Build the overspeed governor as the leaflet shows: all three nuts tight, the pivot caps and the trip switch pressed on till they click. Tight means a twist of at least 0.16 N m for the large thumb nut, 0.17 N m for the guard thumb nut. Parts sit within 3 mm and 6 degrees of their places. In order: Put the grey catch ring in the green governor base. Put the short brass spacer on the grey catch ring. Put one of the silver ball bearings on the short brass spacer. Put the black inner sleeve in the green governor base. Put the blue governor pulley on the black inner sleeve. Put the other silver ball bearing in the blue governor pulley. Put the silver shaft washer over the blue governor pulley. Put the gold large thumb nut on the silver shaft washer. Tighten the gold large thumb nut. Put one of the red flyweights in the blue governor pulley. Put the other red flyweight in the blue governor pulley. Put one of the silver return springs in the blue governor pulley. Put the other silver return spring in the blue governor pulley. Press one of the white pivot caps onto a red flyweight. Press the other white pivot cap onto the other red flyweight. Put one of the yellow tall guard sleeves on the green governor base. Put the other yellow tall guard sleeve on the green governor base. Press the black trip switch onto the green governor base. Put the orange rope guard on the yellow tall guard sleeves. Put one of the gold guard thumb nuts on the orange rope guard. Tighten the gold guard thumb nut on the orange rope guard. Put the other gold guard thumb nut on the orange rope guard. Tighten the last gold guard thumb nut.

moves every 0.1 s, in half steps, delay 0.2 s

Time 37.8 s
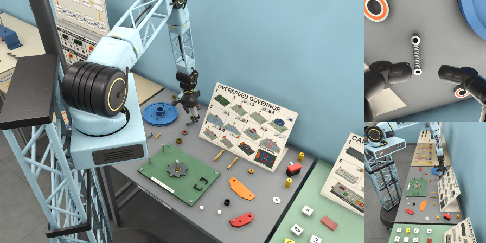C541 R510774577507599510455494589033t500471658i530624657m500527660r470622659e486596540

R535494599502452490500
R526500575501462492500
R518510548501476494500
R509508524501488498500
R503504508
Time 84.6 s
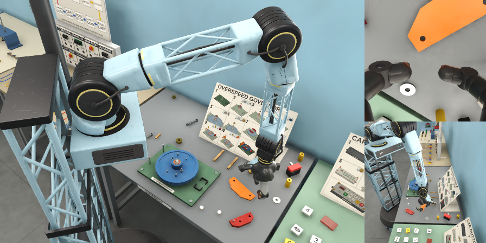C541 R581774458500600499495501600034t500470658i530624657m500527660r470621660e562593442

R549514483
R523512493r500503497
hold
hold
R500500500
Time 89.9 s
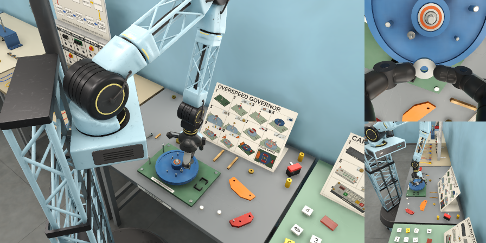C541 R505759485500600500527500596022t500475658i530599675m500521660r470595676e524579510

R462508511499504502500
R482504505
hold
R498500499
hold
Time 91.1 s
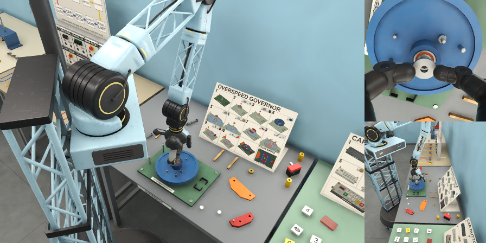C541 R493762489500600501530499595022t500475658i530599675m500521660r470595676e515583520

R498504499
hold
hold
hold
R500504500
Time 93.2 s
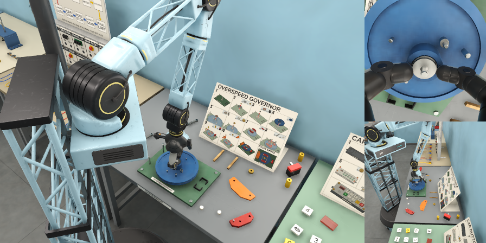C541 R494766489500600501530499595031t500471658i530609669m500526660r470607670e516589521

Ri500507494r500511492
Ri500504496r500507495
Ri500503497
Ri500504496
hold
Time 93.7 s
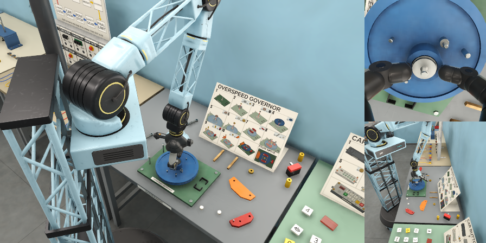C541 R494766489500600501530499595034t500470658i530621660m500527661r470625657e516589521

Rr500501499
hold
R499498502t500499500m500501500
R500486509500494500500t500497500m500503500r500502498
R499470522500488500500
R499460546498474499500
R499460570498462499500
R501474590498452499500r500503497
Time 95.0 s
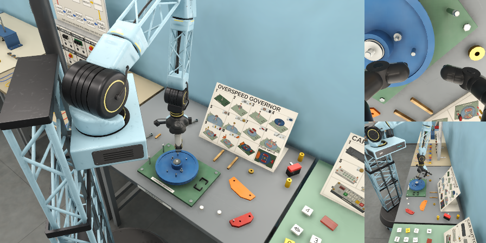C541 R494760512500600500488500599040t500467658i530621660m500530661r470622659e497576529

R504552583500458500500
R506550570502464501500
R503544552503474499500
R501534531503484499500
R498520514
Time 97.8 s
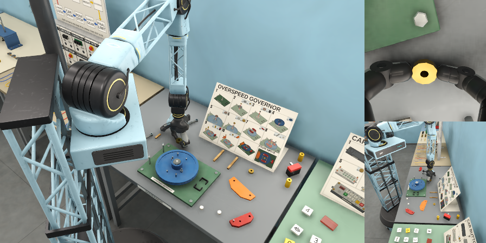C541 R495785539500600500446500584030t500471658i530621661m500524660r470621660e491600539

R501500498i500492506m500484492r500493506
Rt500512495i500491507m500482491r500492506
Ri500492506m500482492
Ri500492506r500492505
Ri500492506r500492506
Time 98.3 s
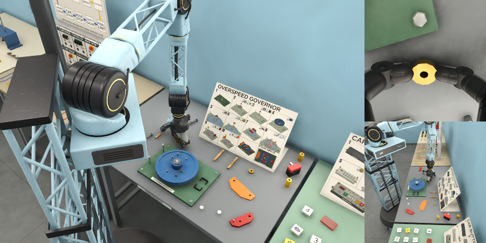C541 R495785539500600501446499584025t500473657i530617663m500522659r470617664e491600539

hold
R502502496
R502496496
R502486496
R503472493496502498500
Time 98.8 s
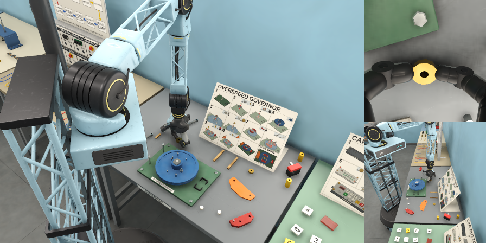C541 R495784539499600502446498584025t500474657i530614666m500522660r470614666e492600539

R505460489496506498500
R509446469498516499500
R511436450498526499500
R509434427498530499500
R503442414498528499500
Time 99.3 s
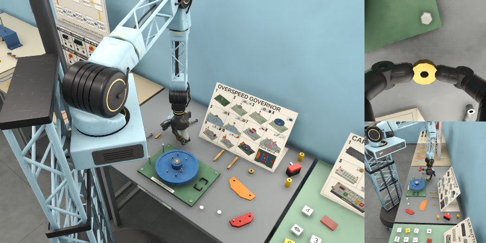C541 R496777536500600500450499587025t500474657i530609670m500522660r470608670e492592537

R498452403500526500500
R494456401500526500500
R491460397499526502500
R492466400497526501500
R491480402499524502500
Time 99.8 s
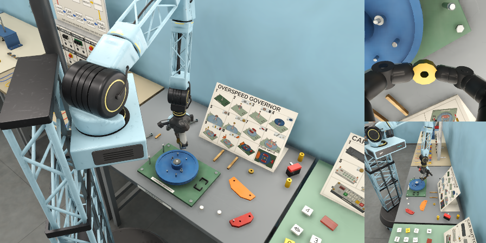C541 R496763514500600500473500596025t500474657i530609670m500522660r470608671e497579530

R489494412500522500500
R489506432500516500500
R492514455500510500500
R495512476500506500500
hold
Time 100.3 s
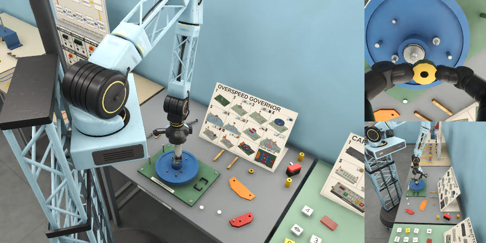C541 R494758492500600500493500600025t500474657i530609670m500522660r470608671e506579525

hold
hold
R500504500501500498500
R501510498502500496500
R499514497502500496500
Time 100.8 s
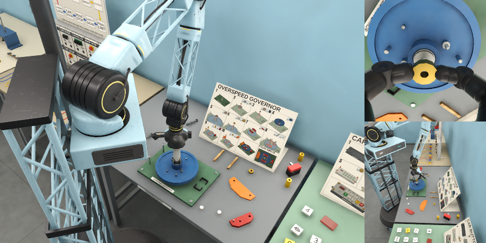C541 R493760489500600500495500600025t500474657i530609670m500522660r470608671e507582525

R500514500
R502514501
R501514498
R499510497
Rt500511496i500499500m500481490
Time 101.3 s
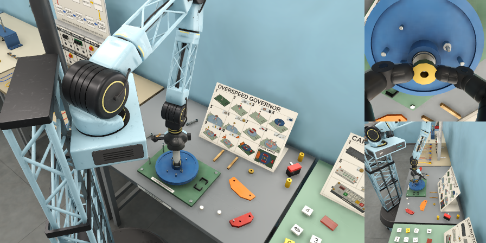C541 R493763489502600501495499600025t500474657i530609670m500522660r470608671e506586527

hold
hold
R500502500500522500500i500495503
R500502500502548501500i500493504
R501502498502568501500
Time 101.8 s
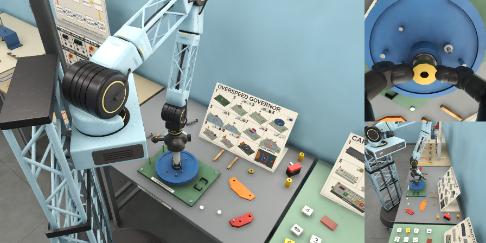C541 R493764489502600501495499600025t500474657i530607670m500522659r470608671e507588527

R501502498500574500500
R500502500500572500500i500497501
R500502500500562500500
R501502498502538501500i500497501
R498502499502516501500i500497501
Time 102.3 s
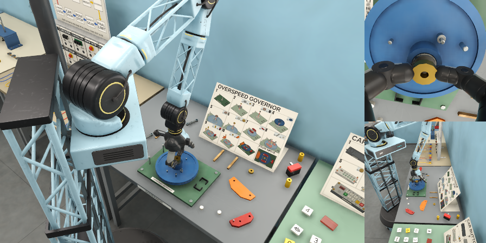C541 R494764489503600500546499589025t500474657i530600674m500522659r470608671e516587520

hold
hold
R500500500t500508497i500499500m500486493
Rt500503499i500501500m500495498
R500500500t500499500m500499500
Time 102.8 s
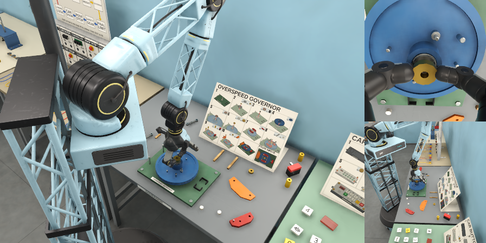C541 R494764489502600500561498580025t500474657i530595676m500522659r470608671e520587517

Ri500501500m500499500
R502500501t500499500m500500499
R502498501t500499500m500501500
R503496503t500497500m500503500
R505492504499500502500t500493501i500509495m500508500r500506496
R506488507t500489503i500517490m500511501r500507495
R506482507t500485508i500521486m500512506r500513490
R505482509501500503500t500487511i500516489m500510510
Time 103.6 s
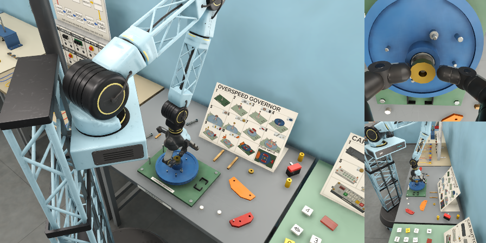C541 R494764490502600500561499580035t500468658i530598675m500527660r470608670e520585517

R505486509t500491514i500512491m500507512r500509492
R506494505t500495511i500507494m500507512
R505498504499500502500t500499507i500504496m500506509r500505496
hold
Ri500502499m500501501r500505496
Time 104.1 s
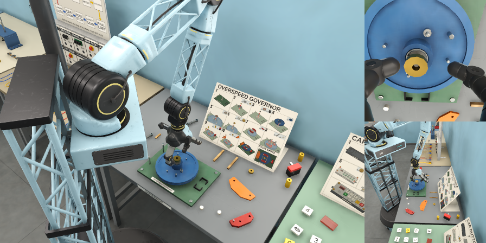C541 R496760491501600500560499580068t500451673i530622659m500543674r470619662e520581514

Rr500505496
Rt500500499r500503497
hold
R502500501
R505500504r500503497
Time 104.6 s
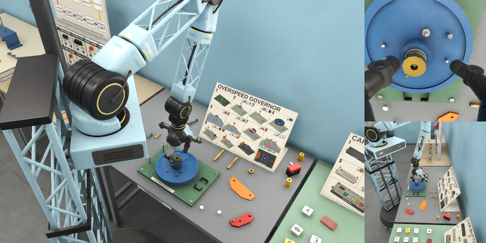C541 R496760492500600500560500580071t500452676i530625657m500546678r470624658e520580514

R499500522
R487500544
R488500560
R511498564
R543498546t500503500
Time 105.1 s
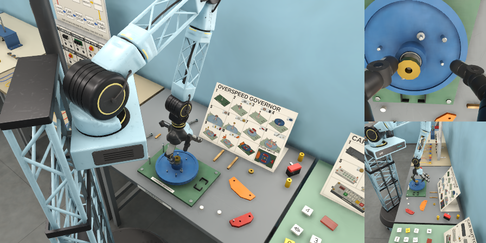C541 R496760494500600500561500580073t500450676i530625657m500546678r470622659e517579516

R563500515t500503500
R563500482
R551500450
R520500435t500499501
R486500433t500497501
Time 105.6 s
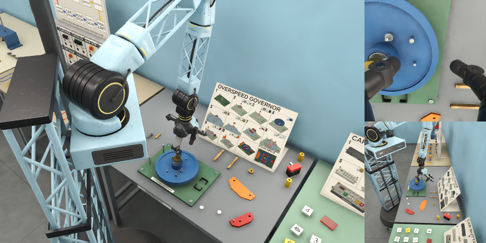C541 R504760504500600500561500579069t500454675i530625657m500546678r470622659e517577515

R458502453t500495501
R435502478
R431502513t500493500
R444500547t500496500
R477500562
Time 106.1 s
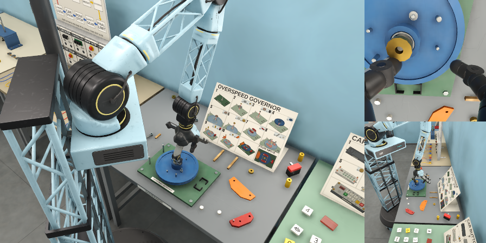C541 R502760492500600500560500580071t500452676i530625657m500546678r470622659e523579511

R512498562t500502500
R540500542t500503500
R561500516t500504500
R565500483t500505500
R556500448t500503500
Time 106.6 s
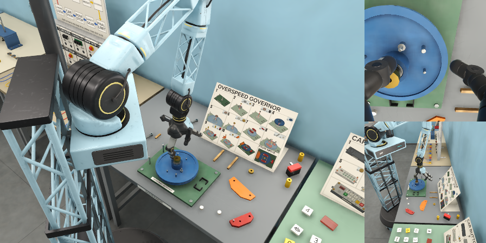C541 R498760504500600500561500580076t500447676i530625657m500546678r470622659e513577518

R522500431
R486500433t500498500
R456500452t500496500
R435500480t500494500
R431500513t500494500
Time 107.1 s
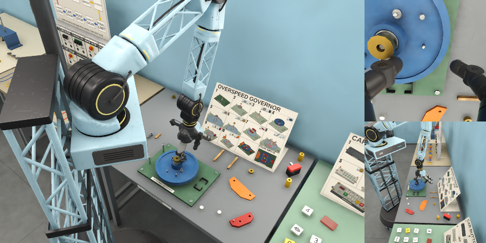C541 R507760495500600500561500579067t500456676i530625657m500546678r470622659e524577509

R444500547t500497500
R475500561
R512500562t500502500
R540500542t500503500
R563500517t500504500
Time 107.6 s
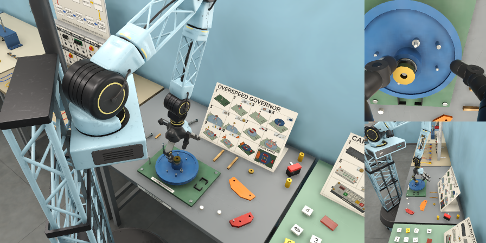C541 R494760499500600500560500580075t500448676i530625657m500546678r470622659e515579518

R565500483t500505500
R556500448
R521500433
R486500434
R455500454t500497500
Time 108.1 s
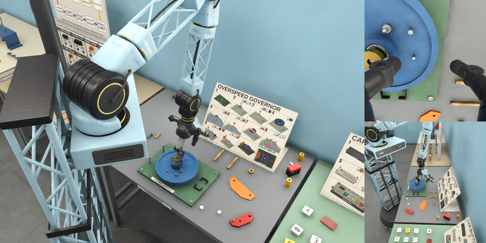C541 R507760502500600500561500579070t500454676i530625657m500546678r470622659e520577513

R436500480t500496500
R437500498
R457500503t500498500
R482500496
hold
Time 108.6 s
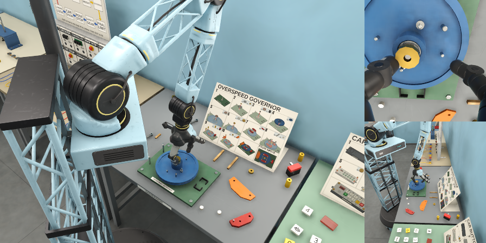C541 R498760492500600500560500580073t500450676i530625657m500546678r470622659e521580513

Rt500501500
hold
hold
R504500502
R502500510
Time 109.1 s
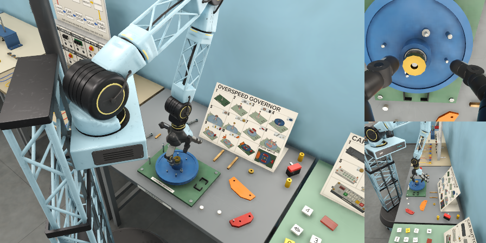C541 R496760492500600500560500580073t500450676i530625657m500546678r470622659e521580514

R492500532
R484500554
R500500564
R527498558
R555498529t500502500
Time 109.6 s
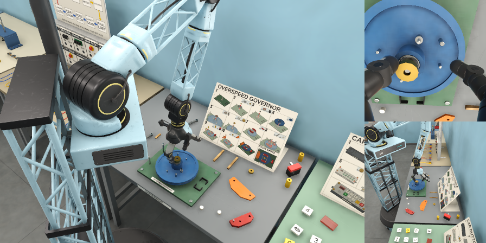C541 R495760497500600500560500580074t500449676i530625657m500546678r470622659e517579517

R566498499t500502500
R558500464
R540500441
R502500433t500498500
R470500440t500496500
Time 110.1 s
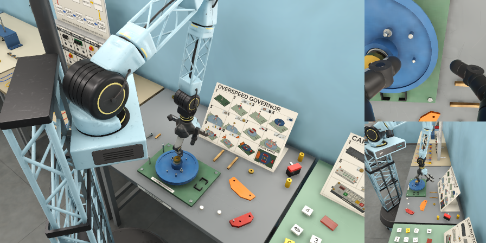C541 R506760503500600500561500579070t500454676i530625657m500546678r470622659e519577514

R445502467
R432502496t500495500
R438502531
R458500556
R496498564
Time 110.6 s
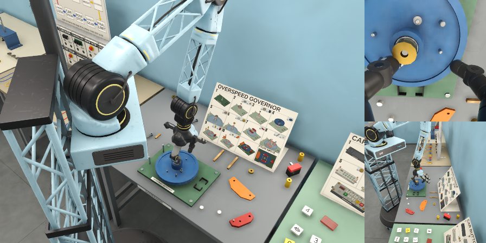C541 R500760492500600500560500580074t500450676i530625657m500546678r470622659e522579512

R526498555t500503501
R552500530
R565500501t500504500
R559500465t500503500
R540500439
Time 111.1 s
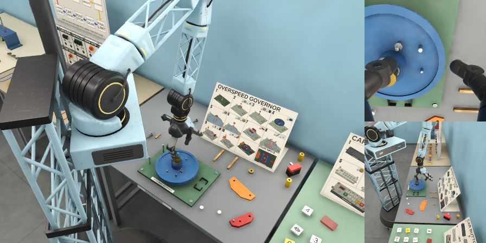C541 R499760505500600500561500580074t500449676i530625657m500546678r470622659e514577518

R502500431
R472500441
R443500466t500496500
R432502489t500495500
R443502501
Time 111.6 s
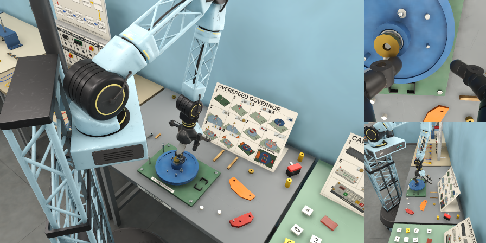C541 R506760494500600500561500580068t500455676i530625657m500546678r470622659e524578509

R470500500t500499500
R492498494
Rt500501500
hold
hold
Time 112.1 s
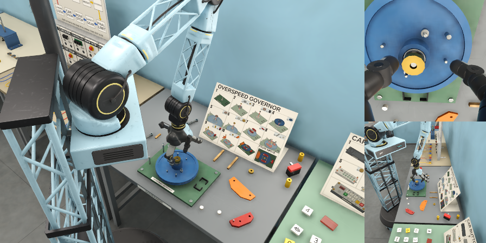C541 R496760492500600500560500580073t500450676i530625657m500546678r470622659e521580514

hold
R504500502
R502502510
R494502532
R484500554
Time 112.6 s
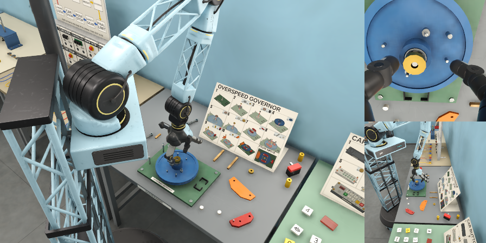C541 R496760492500600500560500580073t500450676i530625657m500546678r470622659e521580513

R500498564t500501500
R527498558t500503500
R555500529
R566500499
R558500464
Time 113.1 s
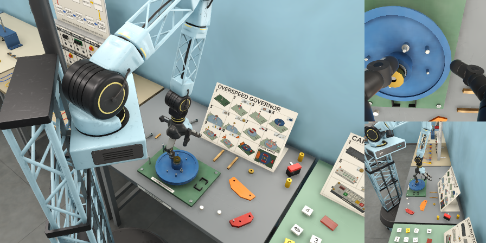C541 R496760504500600500560500580073t500450676i530625657m500546678r470622659e514578518

R537500442
R502500433t500498500
R472500441t500496500
R443500466t500495500
R432500496t500494500
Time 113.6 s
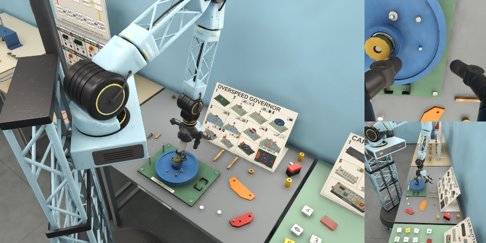C541 R507760497500600500561500580068t500455676i530625657m500546678r470622659e523577510

R436500530t500495500
R458500556
R496500564
R527500556t500502500
R557500534t500503500
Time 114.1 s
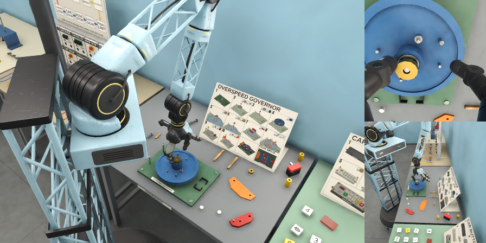C541 R495760498500600500560500580075t500448676i530625657m500546678r470622659e517579516

R572500510t500504500
R569500467t500504500
R547500434
R505500421
R466500430
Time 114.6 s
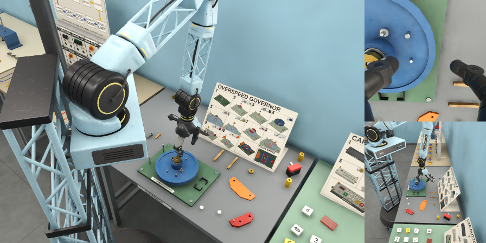C541 R507760504500600500561500579072t500451676i530625657m500546678r470622659e519576513

R433500463e500518511
R424500494
R447500507
hold
R498500499
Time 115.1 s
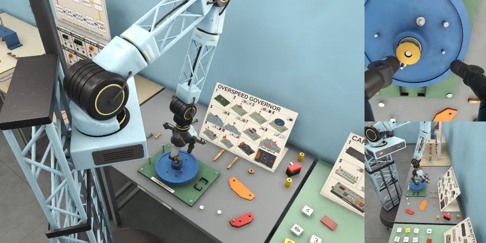C541 R498760491500600500560500580072t500451676i530625657m500546678r470622659e524580510

hold
hold
hold
R499500497t500502497m500498497r500502498
R496500494t500505492m500495492
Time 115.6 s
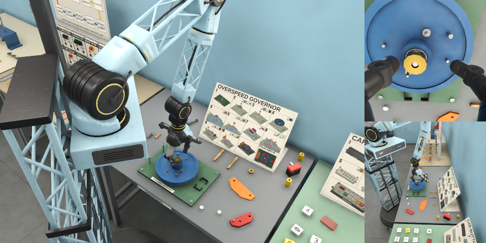C541 R496760492500600500560500580072t500451676i530625657m500546678r470622659e522580512

R493500490t500508487m500492487
R493500490t500510485m500491486r500503497
R493500490t500510489m500490490
R495500491t500506499i500499501m500497501r500503497
R494502493t500494507i500500499m500501499
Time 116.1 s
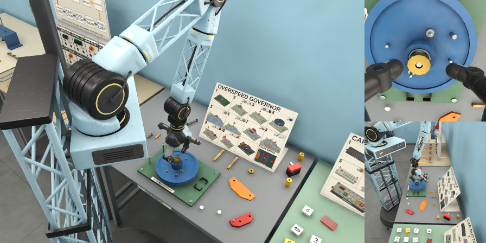C541 R495760490500600500560500580054t500460664i530625657m500537665r470621660e523581512

R498504495t500495502m500499498r500504496
R499506497t500498496i500501499
R500510500t500504495m500497499
R500514500t500501498m500498499
R500514500t500505498i500501499m500491497r500502498
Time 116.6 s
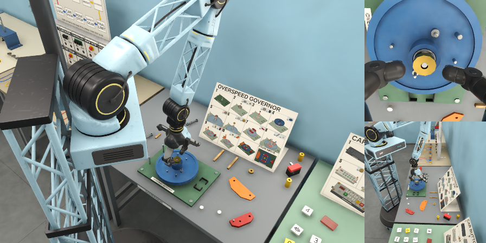C541 R494761489500600500560500580047t500462661i530621661m500532660r470620661e523582512

R500514500t500500499i500502498m500499500r500504496
R498514499t500503500m500501501
R498512499t500502500i500504496r500503497
R500508500
Rt500501500i500505496m500501500r500503497
